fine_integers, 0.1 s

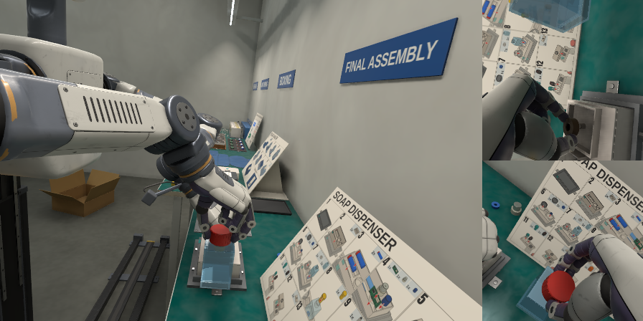R 463 -212 202, -2 14 -99, 99 14 0, 32, tips 15 22 124, 24 69 125, 6 70 125, -11 43 55, -22 42 50. L 471 -55 94, 30 30 -91, -71 70 0, 8, tips 14 -29 125, 15 -61 126, 7 -44 65, -10 -41 57, -22 -41 52. Base. Camera 441 -680 447, 9 97 -22, 99 -6 12
46316,-21238,20190,-19809,-22905,-1443,3218,1461,2231,12417,2353,6946,12521,618,6952,12515,-1052,4335,5546,-2221,4215,5041,47124,-5471,9410,-10564,25175,2350,842,1446,-2913,12455,1523,-6141,12627,687,-4370,6468,-956,-4123,5732,-2157,-4126,5202,0,0,0

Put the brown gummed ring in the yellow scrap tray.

46307,-21230,20211,-19809,-22907,-1441,1777,1707,4490,11826,2198,5808,12246,598,5800,12133,-1074,4365,5536,-2178,4214,5031,47116,-5454,9393,-10565,25177,2357,0,1645,-4579,11981,1806,-4374,12035,688,-4470,6236,-1006,-4169,5651,-2138,-4161,5120,0,5,0
